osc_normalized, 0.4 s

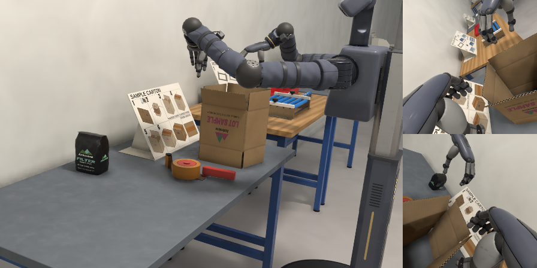R 478 44 1174, 18 11 -98, 84 50 21, 57, tips 15 10 124, 21 83 125, 4 82 125, -13 83 122, -27 85 109. L 595 251 1174, 5 -17 -98, -29 94 -18, 66, tips 15 -6 125, 21 -88 125, 4 -88 126, -12 -89 121, -27 -90 109. Base. Camera -310 1934 1446, 45 -85 -27, -88 -48 7

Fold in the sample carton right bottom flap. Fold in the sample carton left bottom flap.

[0.003, 0.006, -0.003, 0.000, 0.000, 0.000, -0.20, 0.000, 0.000, 0.000, 0.000, 0.000, 0.000, 0.000, 0.000, 0.000, 0.000, 0.000, 0.000, 0.000, 0.000, 0.000, -0.005, 0.010, 0.001, 0.000, 0.000, 0.000, -0.39, 0.000, 0.000, 0.000, 0.000, 0.000, 0.000, 0.000, 0.000, 0.000, 0.000, 0.000, 0.000, 0.000, 0.000, 0.000, 0.012, 0.000, -0.044]
